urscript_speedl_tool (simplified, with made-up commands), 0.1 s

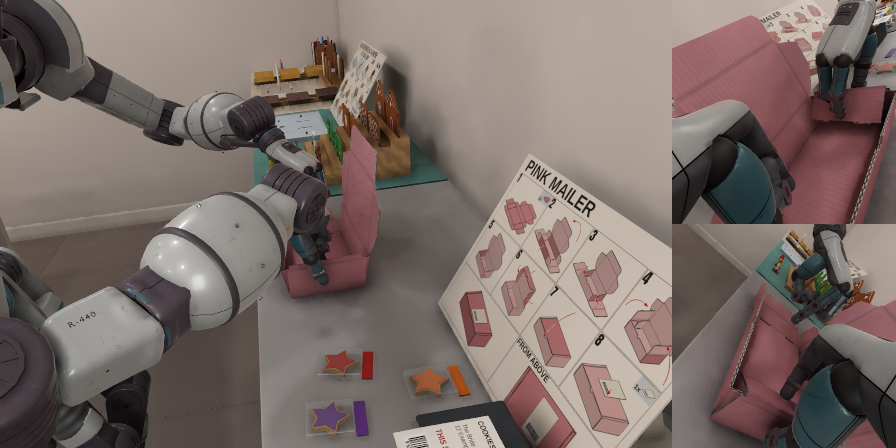R -72 518 867, 19 97 13, -2 -13 99, 23, tips 21 26 153, 23 84 154, 9 54 93. L -104 498 1059, 12 97 -22, -85 22 49, 0, tips 30 -54 100, 26 -60 154, 9 -54 93. Base. Camera 571, -4 45 89, 100 9 0

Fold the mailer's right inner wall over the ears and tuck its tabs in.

right: speedl(in_tool([0.000, 0.000, 0.000, 0.00, 0.00, 0.00]), a=5)
right: rq_move(203)
right: set_thumb([0.000, 0.000, 0.000])
right: set_index([-0.002, 0.017, -0.002])
right: set_middle([0.000, 0.000, 0.000])
left: speedl(in_tool([-0.054, 0.067, -0.054, -0.07, 0.07, -0.71]), a=5)
left: rq_move(255)
left: set_thumb([0.000, 0.000, 0.000])
left: set_index([0.000, 0.000, 0.000])
left: set_middle([0.000, 0.000, 0.000])
set_base([0.000, 0.000, 0.00])
